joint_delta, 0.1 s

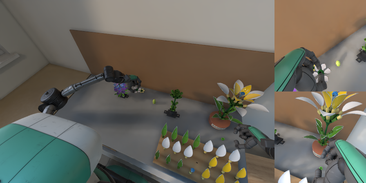R joints 100 95 -86 83 125 -60 -12, 496 -505 149, 0 47 -88, 100 1 1, 17, tips 17 24 106, 17 67 107, 6 44 74, -10 40 67, -22 39 59. L joints 94 37 -70 98 69 -69 54, 592 22 182, -8 -31 -95, -98 22 1, 4, tips 18 -33 106, 19 -58 108, 7 -45 63, -10 -42 56, -22 -42 50. Torso joints 173. Base. Camera 158 -228 761, 56 32 -76, 39 -91 -10

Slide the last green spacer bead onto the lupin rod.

R483442488361571460399496t501504500i501499500m500500500r500500499l500500500 L520533534472552474438496t502493496i500508496m500501501r500499500l500500500 B500500500
